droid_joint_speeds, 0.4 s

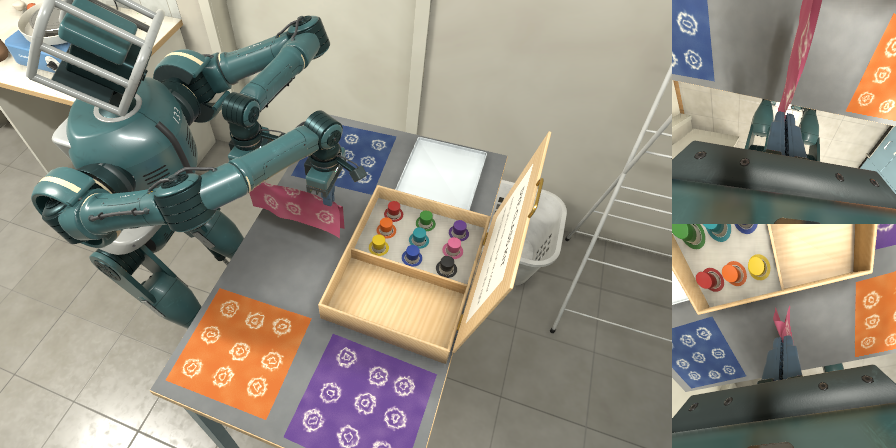R joints 114 -3 -106 66 -61 86 -116, 478 69 205, 0 0 -100, 0 -100 0, 2. L joints 109 30 -86 126 -68 92 -84, 293 70 206, -1 1 -100, 0 -100 -1, 2. Torso joints 352. Base. Camera 822 -603 1091, -27 55 -79, 92 38 -5

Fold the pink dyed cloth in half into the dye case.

[-0.01, -0.01, 0.00, -0.02, 0.00, 0.00, -0.01, 0.97, -0.01, 0.00, 0.00, -0.01, 0.00, 0.00, -0.01, 0.97, 0.000, 0.045, 0.018, 0.000]
